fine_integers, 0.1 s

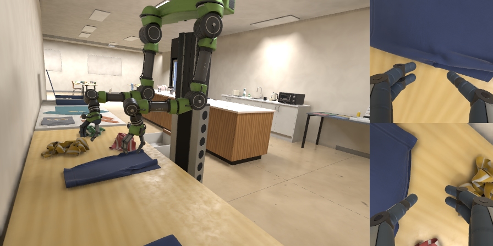R 475 -281 945, 30 -8 -95, 31 -93 18, 49, tips 0 -34 145, 12 33 146, -12 32 147. L 389 22 926, 23 -7 -97, -97 9 -23, 55, tips 0 37 145, 12 -35 147, -12 -35 146. Base. Camera 1012 856 1309, -77 -61 -21, -63 77 7
47506,-28086,94451,29314,5070,4371,4942,0,-3400,14539,1152,3257,14648,-1151,3245,14668,38945,2160,92575,-20170,22299,-3158,5517,0,3683,14519,1151,-3542,14670,-1152,-3546,14643,0,0,0

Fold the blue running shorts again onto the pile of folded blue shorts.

45368,-26117,93886,28324,7662,4272,5068,0,-3370,14543,1151,3288,14651,-1152,3275,14671,39890,2494,92024,-19472,22920,-3113,5531,0,3652,14524,1151,-3578,14674,-1152,-3581,14646,-13,11,0
